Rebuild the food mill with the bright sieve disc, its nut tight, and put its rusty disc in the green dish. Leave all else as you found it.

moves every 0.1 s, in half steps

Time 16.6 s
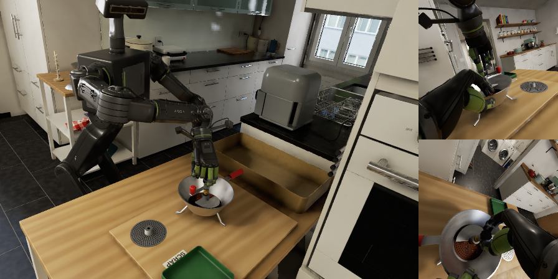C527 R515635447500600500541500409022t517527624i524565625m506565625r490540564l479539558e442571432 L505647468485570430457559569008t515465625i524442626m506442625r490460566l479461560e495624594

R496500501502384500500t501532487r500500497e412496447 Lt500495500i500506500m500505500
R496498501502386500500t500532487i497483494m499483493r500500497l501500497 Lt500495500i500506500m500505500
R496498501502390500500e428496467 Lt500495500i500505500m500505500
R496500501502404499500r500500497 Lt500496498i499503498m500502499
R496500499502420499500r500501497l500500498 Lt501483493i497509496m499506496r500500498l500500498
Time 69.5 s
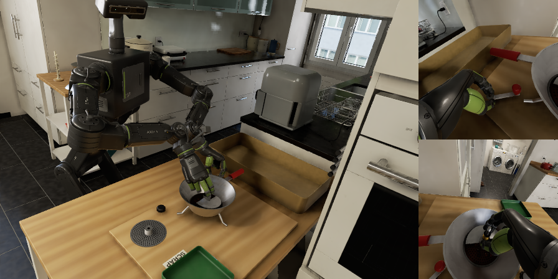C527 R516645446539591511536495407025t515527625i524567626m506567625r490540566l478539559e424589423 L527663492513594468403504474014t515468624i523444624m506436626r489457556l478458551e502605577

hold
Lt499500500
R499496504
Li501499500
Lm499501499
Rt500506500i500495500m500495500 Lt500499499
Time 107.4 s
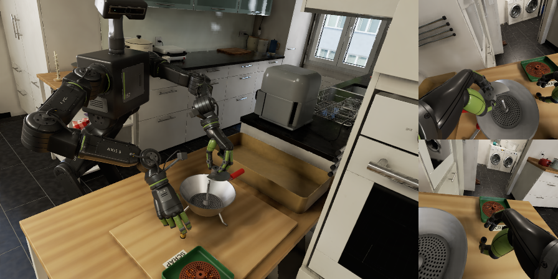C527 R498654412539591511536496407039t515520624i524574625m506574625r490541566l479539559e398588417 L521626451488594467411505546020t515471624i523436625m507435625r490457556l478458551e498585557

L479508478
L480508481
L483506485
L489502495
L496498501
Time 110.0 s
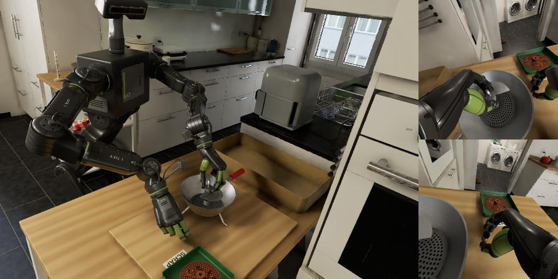C527 R498662413539591511536496407031t515524624i524570625m506570625r490541566l479539559e400592418 L518643447488594468411504546020t515471624i523436625m507436625r490457556l478458551e492595551

R497502503 L497530503
Rt500504499i499499500m500498499 L497520503
Rt500501500m500500501 L497514503
Rt500506499i499498500m500497499r500500499 L497508503
Rt501512497i499494499m500494498r500500497l500500498
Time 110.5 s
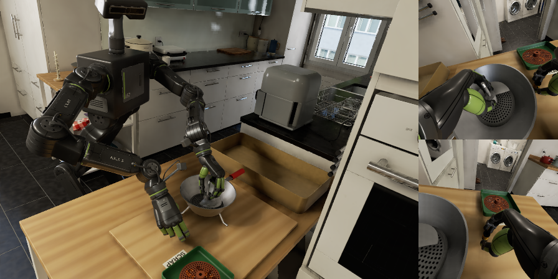C527 R498664413539591511536496407024t515528624i523567625m506566625r490541566l479539559e401592418 L517651447488594468411505546020t515471624i523436625m507435625r490457556l478458551e490598551

Rt500501500i501500500m500499499r500499500l500501500
Rt499495501m500503501l500500501
Rt499492502r500500502
Rt500500501i500497500m500498501
R500498502i500497501
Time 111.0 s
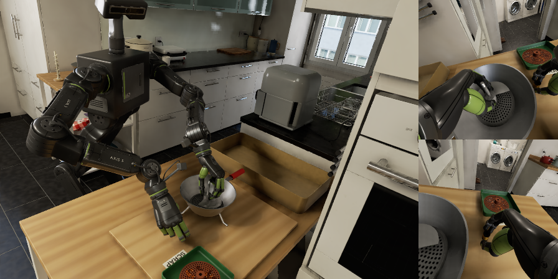C527 R498664413539591511536496407024t515527624i524566625m506566625r490540566l479539560e401592418 L517651447488594468411505546020t515471624i523436625m507435625r490457556l478458551e490598551

R500500502t500505500m500496500
Rt500504500i500496500m500495500
R498500501t500504500i500495500
Rt500501500i500498500m500499500
Rt500505499i499498499m500498499r500500499l500501499
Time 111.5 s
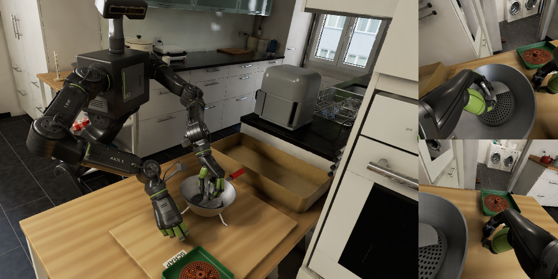C527 R498664413539591511536496407013t515532624i524560626m506561626r490540566l479539560e401592418 L517651447488594468411505546020t515471624i523436625m507435625r490457556l478458551e490598551

Rt501511496i499495498m500496497r500500497l501500497
Rt501516494i498493497m499493496
R499494504t501514495r500500497l501500497 Lt501488497i500505498m499506498
R499482504t501514495i499492497m499492497r500500497l501500497 Lt500496499i500502499m500502499
R500466502t501513496 L499492504t500501500i500499500m500499500
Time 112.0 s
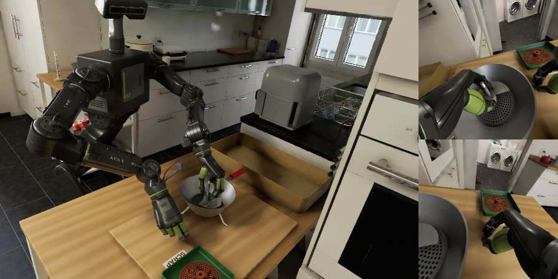C527 R498663413539591511536496407010t515535623i523559625m505560624r491540562l479539556e400592418 L517651447488594468411504546020t515471624i524436625m506435625r490457556l478458551e490598551

R500450502i499492498r500500497l500500498 L499474504t500503500i499497500m501497500e503482497
R500440502r500500497l500500498 L499452504t500505500i499495500m500495500
R500434502 L499438504t500511500i500489500m500490500r500502504l500502504
R500434502r499501498l500501498 L497432503t500508500i500491500m499492500r500501504l500501503
R499432504500500502500 L499428504r500502507l501502506
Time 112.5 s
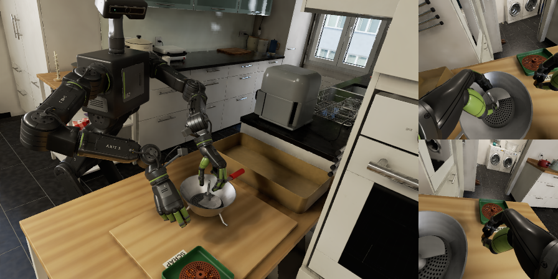C527 R498649413539591511536496407009t515535623i524559625m505559624r491540558l479539553e397587417 L517639447488594467411505546039t515480624i523426625m507426625r490459559l478459553e493592552

R499432504 L501430511500498500500l500501503
R502434507r500501499l500501499e500478498 L508446543502490500500r500500504l500500503e527470534
R505434512498500501500 L513462580502480500500r500500502l500500502e543474558
R512438526 L518484610500462500500r500500502e546486571
R521450540500500502500r500501499l500501499 L520502625500446500500
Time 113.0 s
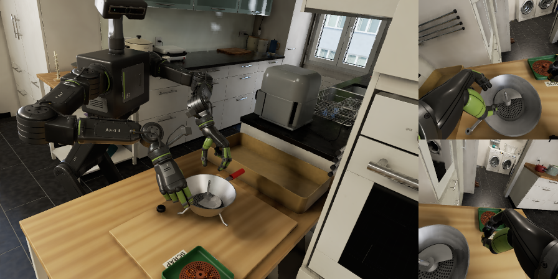C527 R499632415538592510536496407009t515535623i524559625m505559624r490541557l478541552e397582417 L520627461494594466405505531042t515482624i523424625m506424625r490459564l478460558e501585563

R526466552500500502500 L521514629502436500500r500500502l500500501
R529480557499500504500 L519520622501436502500
R532492562 L517538605502444500500e512520542
R533498564498500501500 L513560588502456500500l501501501e505530528
R533500564498500501500 L507580555502472500500e498542516
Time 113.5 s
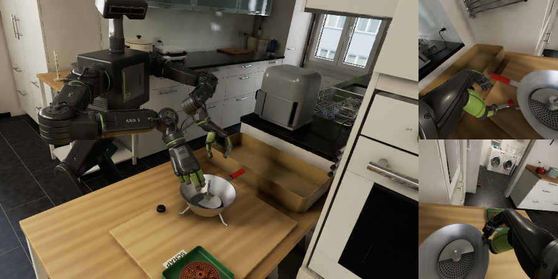C527 R508627430536593510536496407009t515535623i524559625m505559624r490542556l478542551e411583418 L526636490511594467402504480042t515482624i523424625m506424625r490459566l478460559e506590578

R531500564500500502500 L501590527500486500500e491550504
R528500559500500502500 L499580510e488546497
R524500551 L497562503e491532496
R519500540500500502500 L498534501
R512496528
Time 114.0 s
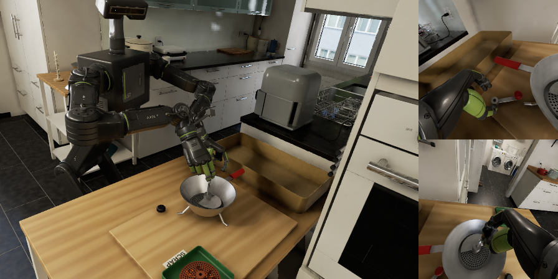C527 R515628444534594509536496407009t515535623i524559625m505559624r490542556l478542551e425584422 L526654494513594468404504474042t515482624i523424625m506424625r490459566l479461560e504599578

R506496518
hold
hold
hold
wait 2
R498502501
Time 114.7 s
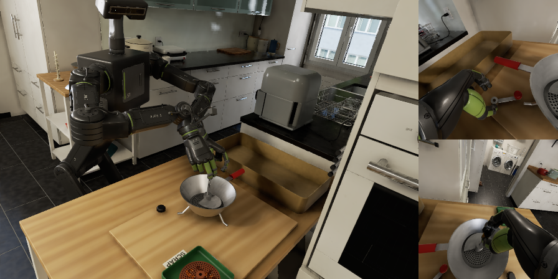C527 R516628446534594509536496407009t515535623i524559625m505559624r490542556l478542551e427584423 L526654493513594468403504474042t515482624i523424625m506424625r490459566l479461560e504599578

R499506504
R499510504
R499510504
R500508502
R500508502i498492497m501494498r500501499
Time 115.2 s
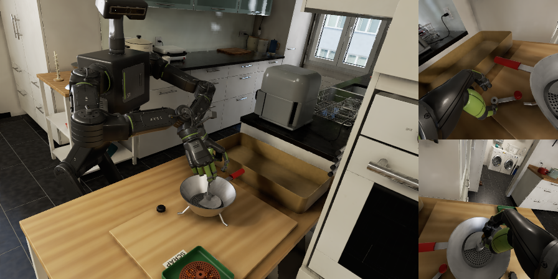C527 R516631446534594509536496407009t515535623i524559625m505559624r490542556l478542551e427585423 L526654494513594468403504474042t515482624i523424625m506424625r490459566l479461560e504599578

R497508503
R497508503
R499504504
hold
hold
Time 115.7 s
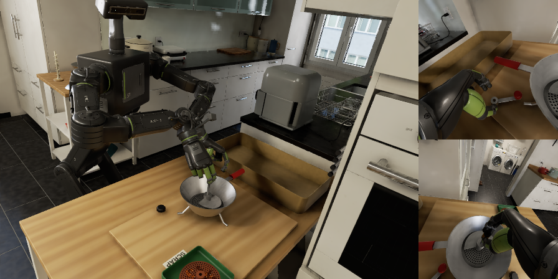C527 R516633446533594509536496407009t514535623i523559625m507560625r490543556l478542551e427586423 L526654493513594468403504474042t515482624i523424625m506424625r490459566l479461560e504599578

hold
hold
R500522502e505504503 L500510502502514500500t500496500i500504500m500505500
R500546502e507514506 L502522499502526500500
R499548504e505520505 L504532499502524500500t500496500i500504500m500505500
R499536504e501514502 L502536500502518500500t500497500i500504500m500504500
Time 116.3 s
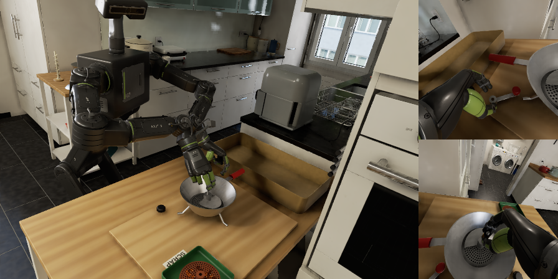C527 R516640446533594509536496407009t514535623i523559625m507560625r490543556l478542551e427588424 L527659493508594468401504487035t515478624i523428625m506429625r490459566l479461560e505600581

R497528503e501512502 L500532502t500497500
R497520503 L499520504t500499500i500501500m500501500
R499510504 L498508501t500493499i500503500m500504499r500500498l500500499
Lt500498500i500501500m500502500r500501500l500499500
Lt500492499i500504500m500504499r500500498l500500498
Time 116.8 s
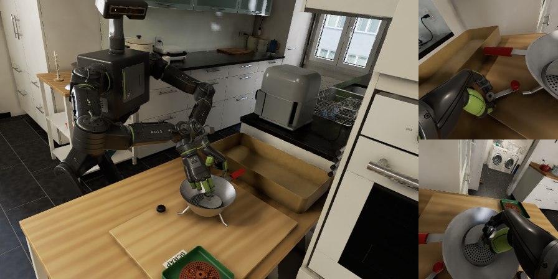C527 R516646446533594509536496407009t514535623i523559625m507560625r490543556l478542551e427591424 L527664493507595468400504492025t515473624i523432625m506434625r490460565l479461559e504602581

Lt500502500i501500500m500498500r500500501l500500501
Lt500498500i501504500m500504500
L499500504t500499501i500504500l500500501
hold
L500500502t500497500i500504500m500503500
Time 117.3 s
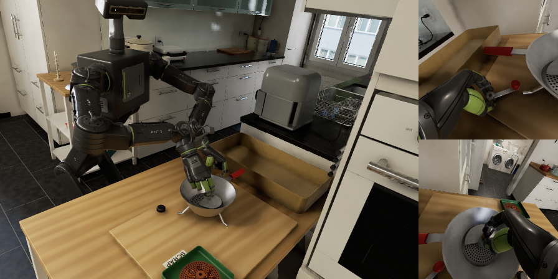C527 R516645446533594509536496407009t514535623i523559625m507560625r490543556l478542551e427590424 L527664493507595468400504491019t515471624i524437625m506437625r490460566l479461560e504603581

L500500502t499500500i500499500m500499500
Rt503514495m499493497 Lt500494498i500502499m500502499r500500499l500500499
Lt501488496i499505498m500505498r500500497l500500497
Lt502484495i499508498m500508497l501500497
Lr500500497
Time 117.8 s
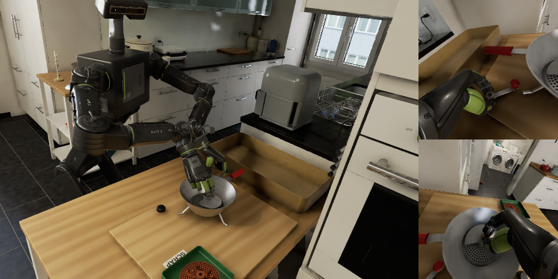C527 R516645446533594509536496407009t514535623i523559625m506560625r490543556l478542551e427590424 L527665493507595468400504491015t515468623i524438625m506438625r490460564l479461557e504603581

Rt503510497i499494498m500495498 Li499508498r500500497l501499498
Rt501503499i500498499m500498499 Lt501486496l501499498
R498492501t500499500i500501500m500501500 L499492504r500500497l500500498
R498472501t500497500i500503500m500503500 L499476504498504500500r500500497l500500498
R500448502t500495500i500505500m500505500 L499456506498506500500
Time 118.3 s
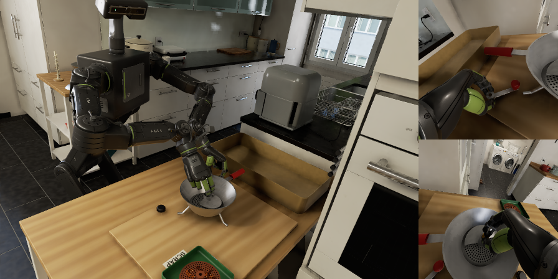C527 R516643446534594509536496407013t514533623i524561625m506561625r490543556l478542551e427590424 L527663493507595468400504492014t515468624i524438625m507439625r491460560l479460554e505602582

R499432504t500482500i501519500m500518500r500498504l500498504 L498436508498508501500m499507497r500499497l500499498
R493428502498500501500t500482501i500518500m500518501r500499503l500499503 L500422508498512501500e516456518
R464440497497498505500i500513500m501513501r500498507l501498506 L499418510498512500500e517448523
R430458493498496510500t501494500m501504500r500499504 L500418508498512500500r499499498l500499499
R406484489493490519500l500500503 L497418503498512501500
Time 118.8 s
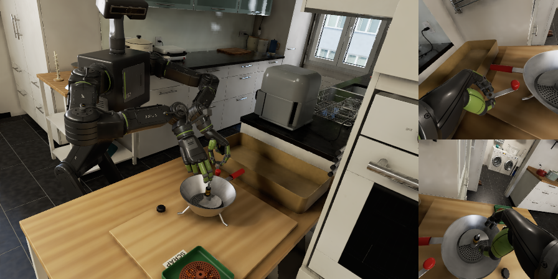C527 R509628445530595508538496407050t514515624i524579625m506579626r490541562l479539556e421583421 L527644495503594466400504502014t515468624i524438625m506439624r490459557l479459552e509591588

R394502488489486526500r500500502l500500502e437484482 L495420495498514501500
R392516487490484532500r500500502l500500502e434484483 L494430474498520501500
R398524489490482532500 L491444452498524501500
R417544493491486527500r500500502 L486466433496524501500
R439564495493490519500 L485486422496522501500
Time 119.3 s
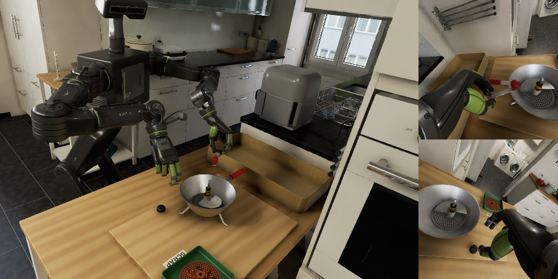C527 R481634442505600501551499414050t515514624i524579625m507579625r490541564l478539559e404581417 L524628485495593464402503520014t515468624i524438625m506439624r490458556l478458551e509584584

R468578498r500500502 L484498417496522499500e484502434
R485582500499498504500 L484500416496522499500e480500433
R495572505 L484500417494522500500e477504436
R499552504 L483498419494522500500
R499528504 L485498422496520501500
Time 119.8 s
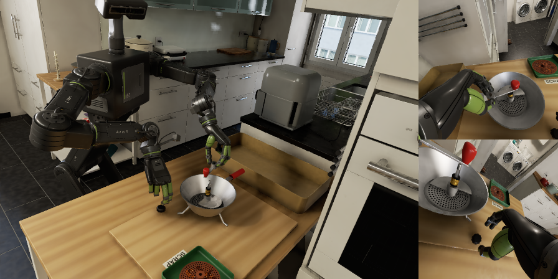C527 R477654441500600500553500415050t515514624i524579625m507579625r490540566l478539559e404587418 L520628461487592463408503540014t515468624i524438625m506439624r490458556l478458551e503584567

L485500428496518501500
L488500443496514499500
L491500461496510499500
L494498482498506500500
hold
